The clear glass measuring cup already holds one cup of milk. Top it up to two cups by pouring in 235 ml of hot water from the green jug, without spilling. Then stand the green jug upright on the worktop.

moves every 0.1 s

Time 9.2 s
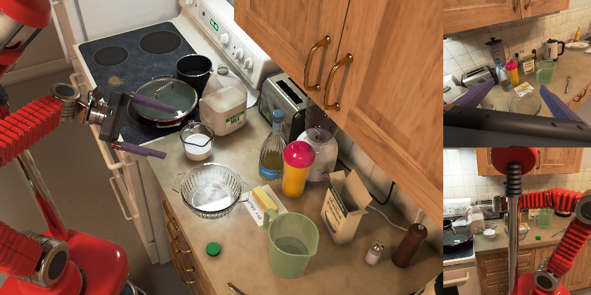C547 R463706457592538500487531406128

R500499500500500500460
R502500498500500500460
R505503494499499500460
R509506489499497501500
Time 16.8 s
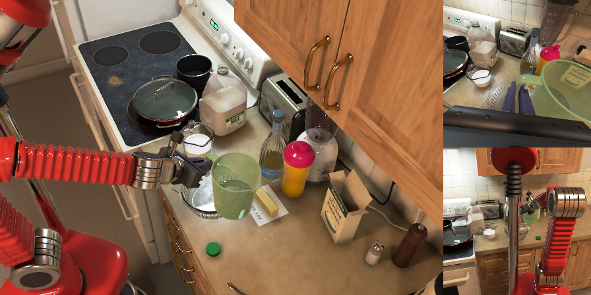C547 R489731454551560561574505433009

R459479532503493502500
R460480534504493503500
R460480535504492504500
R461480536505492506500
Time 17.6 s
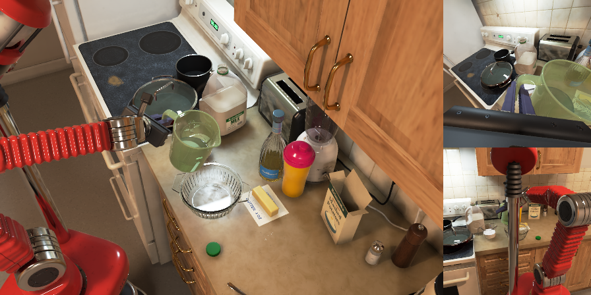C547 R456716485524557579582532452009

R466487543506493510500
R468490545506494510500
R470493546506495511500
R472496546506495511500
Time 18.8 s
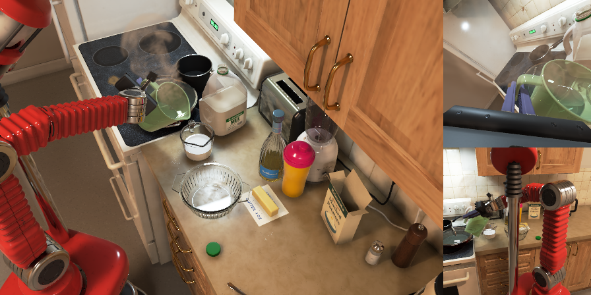C547 R431721532491542590566571473009

R499505509500500501500
R500501505
R500499502500500500500
R500498500
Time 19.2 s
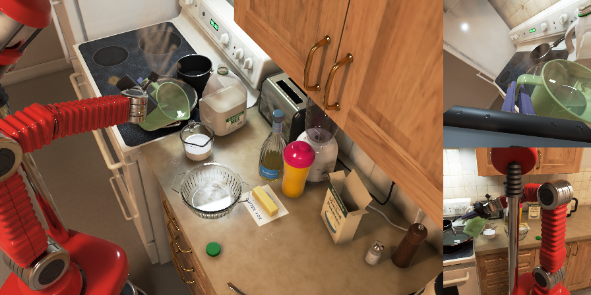C547 R431722534490542590564572474009

hold
hold
R501497499501500500500
R503496500501500502500
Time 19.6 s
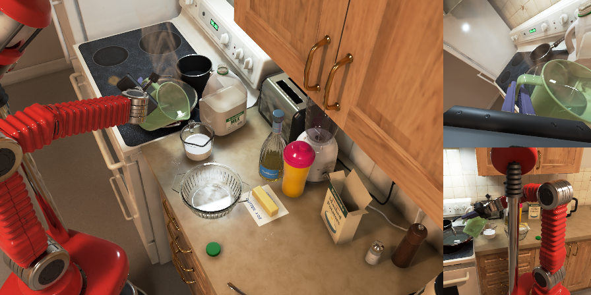C547 R432722533490541591564573474009

R506496500502500504500
R508495500503500506500
R510495498503501507500
R511495498503501507500
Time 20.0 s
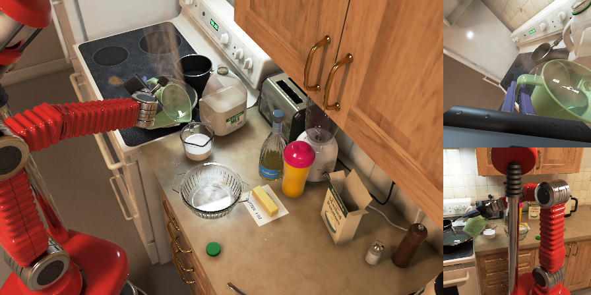C547 R435721533486536592555580477009

R510495497503500506500
R507496497502500506500
R505496497502500505500
R504496498502500504500
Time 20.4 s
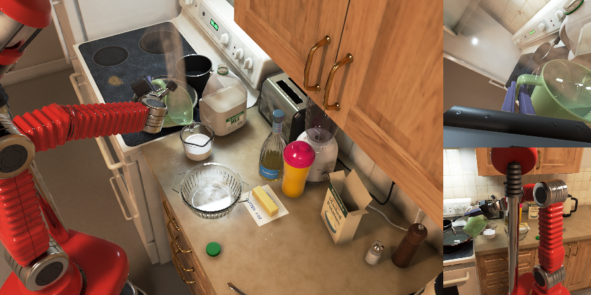C547 R438720532483531594548586481009

R504496498501500503500
R504495498501500503500
R503495499501500502500
R503496499501500502500
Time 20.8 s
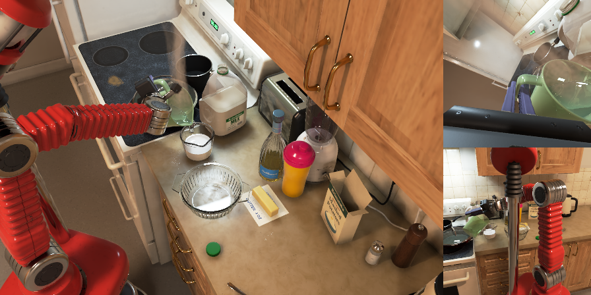C547 R440719532481529594544588482009

R503495499502500502500
R503495498502501503500
R503496498501501503500
R503495499501500502500
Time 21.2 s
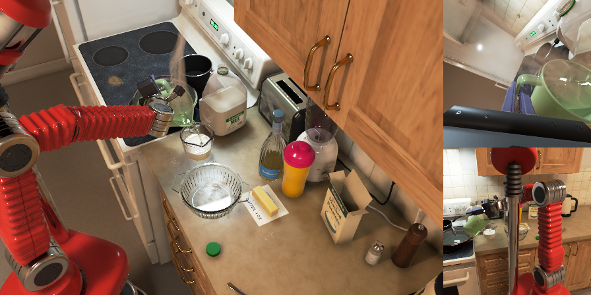C547 R441718531481525595539590484009

R503495499501500502500
R503495499501500502500
R503495499501500502500
R502495498501500502500
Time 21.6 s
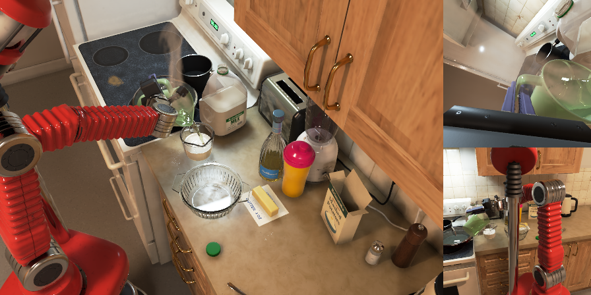C547 R442716531480523595536592485009

R502495498
R503496499501500501500
R503496499501500502500
R502497499501500502500
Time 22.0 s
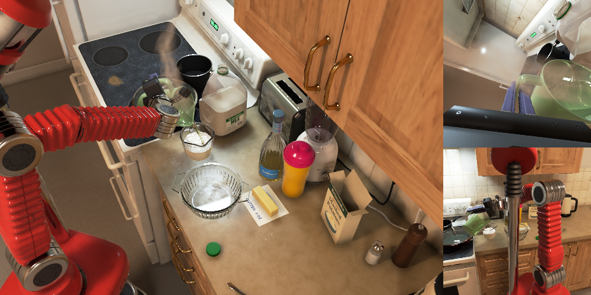C547 R444715530479521595534593486009

R501496499
R501496499500500501500
R502496499500500502500
R502497500501500502500
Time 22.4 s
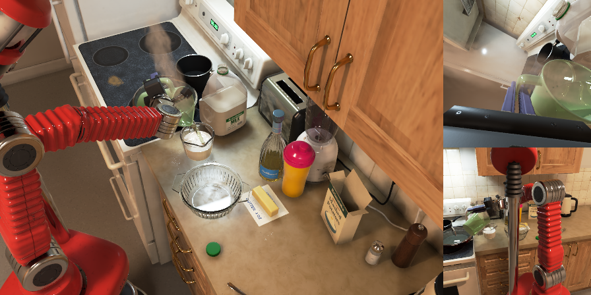C547 R444714530478521595531594487009

R502497500
R501497499501500501500
hold
R500498500500500500500
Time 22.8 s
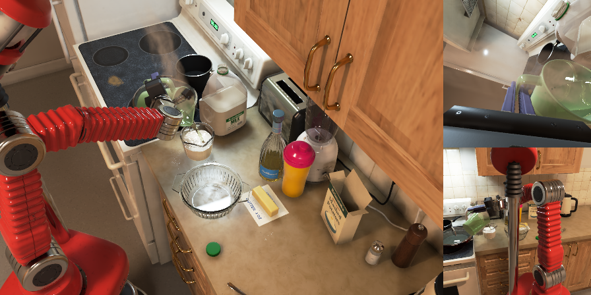C547 R445714530478519596530595488009

R500498500
hold
hold
hold
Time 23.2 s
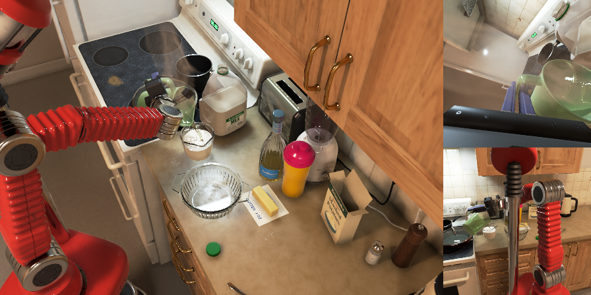C547 R445714530478519596530594488009

hold
hold
hold
hold
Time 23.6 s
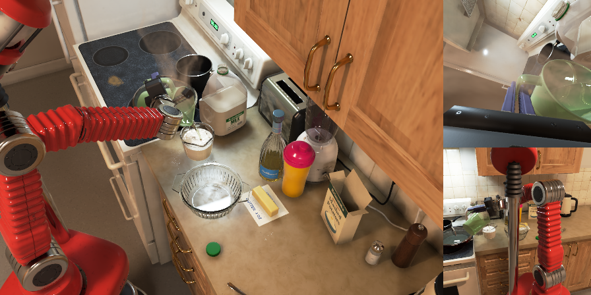C547 R445714530478519596530594488009

hold
hold
hold
hold
